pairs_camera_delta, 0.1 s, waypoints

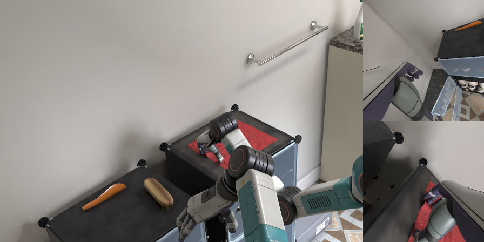R 105 130 1723, 23 76 61, -61 -37 70, 68, tips 7 8 121, 20 94 122, 4 89 123, -13 86 120, -28 88 105. L 59 250 1105, 10 84 54, 99 -5 -11, 93, tips 15 10 122, 21 -103 119, 4 -105 123, -13 -106 119, -28 -102 98. Camera 1057, -10 -84 -54

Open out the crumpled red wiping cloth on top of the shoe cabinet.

R: position x=+0 y=+9 z=+3 rotation rx=-0.2 ry=-0.1 rz=+0.1 grip=-1 thumb thumb_x=+8 thumb_y=-1 thumb_z=+1 index index_x=+1 index_y=+0 index_z=+0 middle middle_x=+0 middle_y=+0 middle_z=+0 ring ring_x=+0 ring_y=+0 ring_z=+0 little little_x=+0 little_y=+1 little_z=+0 | L: position x=-1 y=+0 z=+1 rotation rx=+0.0 ry=+0.0 rz=+0.0
